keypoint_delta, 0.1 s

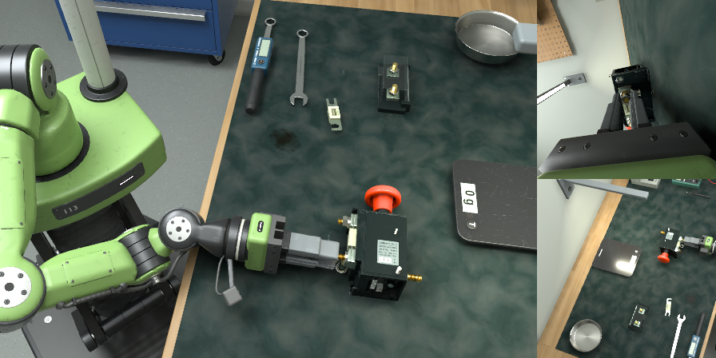R 94 719 390, 99 7 -15, -7 100 2, 17. Camera 1672, 0 80 59, 100 0 0

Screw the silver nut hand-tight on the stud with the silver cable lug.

R500500499502486499499516499
